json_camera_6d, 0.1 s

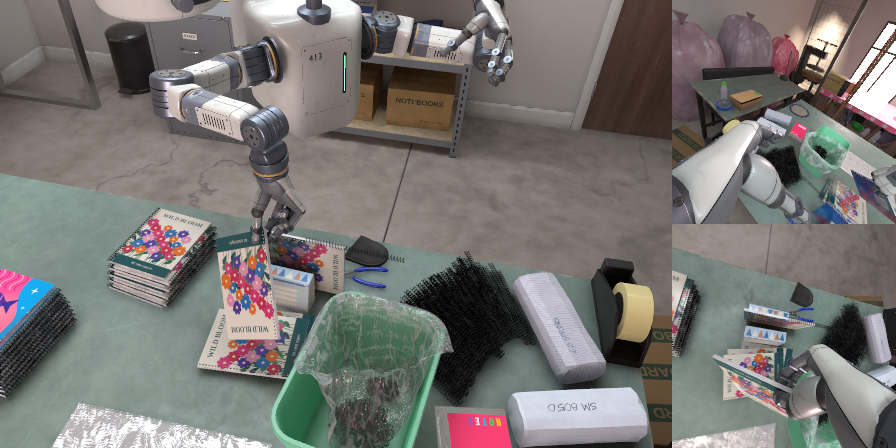R -137 25 1034, -39 90 20, 60 8 80, 2, tips 16 38 124, 23 55 124, 6 55 124, -10 43 56, -22 42 51. L 257 -314 1097, -62 78 2, -65 -53 54, 96, tips 15 12 123, 21 -106 124, 4 -106 125, -13 -107 122, -28 -104 102. Camera 977, 0 -75 -66
{"right": {"position": [-0.137, 0.025, 1.034], "rotation": [-0.701, -0.428, 0.571, 0.599, 0.081, 0.797], "gripper": 0.002, "thumb": [0.016, 0.038, 0.124], "index": [0.023, 0.055, 0.124], "middle": [0.006, 0.055, 0.124], "ring": [-0.010, 0.043, 0.056], "little": [-0.022, 0.042, 0.051]}, "left": {"position": [0.257, -0.314, 1.097], "rotation": [-0.434, -0.325, -0.841, -0.653, -0.529, 0.541], "gripper": 0.096, "thumb": [0.015, 0.012, 0.123], "index": [0.021, -0.106, 0.124], "middle": [0.004, -0.106, 0.125], "ring": [-0.013, -0.107, 0.122], "little": [-0.028, -0.104, 0.102]}}

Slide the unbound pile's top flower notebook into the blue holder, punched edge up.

{"right": {"position": [-0.155, 0.001, 1.032], "rotation": [-0.763, -0.345, 0.547, 0.596, -0.048, 0.802], "gripper": 0.000, "thumb": [0.016, 0.056, 0.117], "index": [0.021, 0.047, 0.121], "middle": [0.005, 0.049, 0.122], "ring": [-0.010, 0.044, 0.056], "little": [-0.021, 0.042, 0.051]}, "left": {"position": [0.257, -0.314, 1.097], "rotation": [-0.434, -0.324, -0.840, -0.654, -0.529, 0.542], "gripper": 0.096, "thumb": [0.015, 0.012, 0.123], "index": [0.021, -0.106, 0.124], "middle": [0.004, -0.106, 0.125], "ring": [-0.013, -0.107, 0.122], "little": [-0.028, -0.104, 0.102]}}
